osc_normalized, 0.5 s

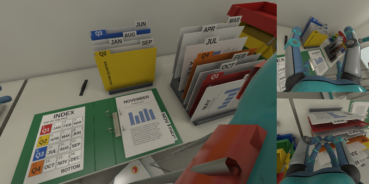R 76 -649 1020, 11 31 -94, 94 28 20, 14, tips 0 -14 123, 13 0 123, 0 13 123, -14 0 123. L 450 90 1075, 31 -93 -18, 6 -17 98, 126, tips 0 73 123, 73 0 123, 0 -73 123, -73 0 123. Base. Head -40 52. Camera 133 -48 1214, 47 -40 -79, -64 -77 0

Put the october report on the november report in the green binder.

[0.028, -0.135, -0.098, -0.053, -0.086, 0.054, 0.79, 0.000, 0.000, 0.000, 0.000, 0.000, 0.000, 0.000, 0.000, 0.000, 0.000, 0.000, 0.000, 0.000, 0.000, 0.000, 0.000, 0.000, 0.000, -1.00, 0.000, 0.000, 0.000, 0.000, 0.000, 0.000, 0.000, 0.000, 0.000, 0.000, 0.000, 0.000, 0.000, 0.000, 0.000, 0.000, 0.000]
